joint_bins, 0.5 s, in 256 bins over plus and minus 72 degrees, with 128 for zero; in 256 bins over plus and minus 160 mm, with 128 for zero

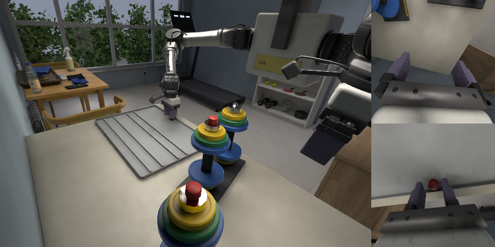R joints 83 59 -117 110 74 -61 -123, 436 -327 39, 0 0 -100, -2 -100 0, 39. L joints 101 50 -98 78 105 -86 -54, 607 348 308, 2 -17 -99, -99 -14 0, 94. Torso joints 379. Base. Camera 977 397 479, -59 -65 -48, -76 65 6

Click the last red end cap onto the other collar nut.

124 126 127 124 127 133 128 105 128 128 128 128 128 128 128 255 130 128 128 128
